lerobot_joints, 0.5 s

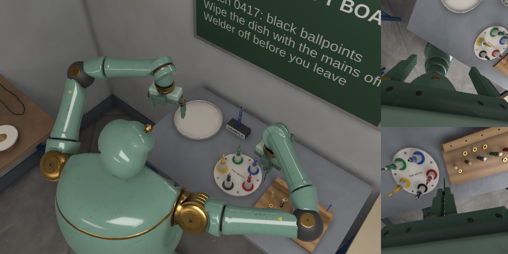R joints -31 99 48 119 139 -117 98, 376 -407 1069, 1 -1 -100, -39 -92 1, 4. L joints 129 11 -92 89 -98 117 -140, 412 -1 1201, 0 0 -100, 0 -100 0, 110. Torso joints 326. Base. Camera -318 -401 2166, 56 24 -79, 36 -93 -3
{"right_j1.pos": -30.8, "right_j2.pos": 98.6, "right_j3.pos": 48.2, "right_j4.pos": 118.9, "right_j5.pos": 139.2, "right_j6.pos": -116.9, "right_j7.pos": 97.7, "right_grip.pos": 4, "left_j1.pos": 129.4, "left_j2.pos": 11.3, "left_j3.pos": -91.7, "left_j4.pos": 89.1, "left_j5.pos": -97.8, "left_j6.pos": 116.8, "left_j7.pos": -140.3, "left_grip.pos": 100, "t1.pos": 326.1, "forward.pos": 0.0, "left.pos": 0.0, "turn_left.pos": 0.0}

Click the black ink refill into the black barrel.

{"right_j1.pos": -35.6, "right_j2.pos": 115.9, "right_j3.pos": 52.4, "right_j4.pos": 127.8, "right_j5.pos": 139.3, "right_j6.pos": -100.3, "right_j7.pos": 110.2, "right_grip.pos": 0, "left_j1.pos": 129.2, "left_j2.pos": 11.3, "left_j3.pos": -91.7, "left_j4.pos": 89.2, "left_j5.pos": -97.8, "left_j6.pos": 116.6, "left_j7.pos": -140.1, "left_grip.pos": 100, "t1.pos": 326.7, "forward.pos": -0.1, "left.pos": 0.0, "turn_left.pos": 0.0}
